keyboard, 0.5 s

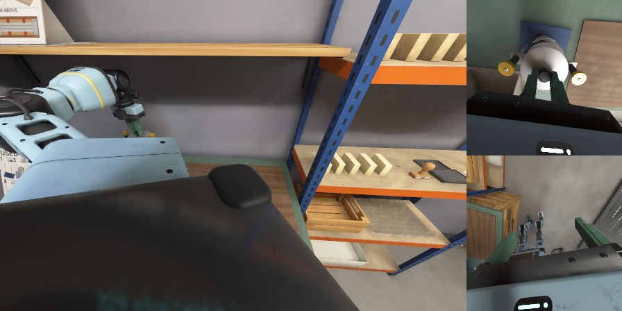R 459 116 -151, 1 100 0, 44 -1 -90, 110. L -417 338 596, 0 100 0, 97 0 -24, 23. Base. Head 64 38. Camera 599, 0 62 79, 100 0 0

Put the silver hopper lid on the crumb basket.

L> r1 z17
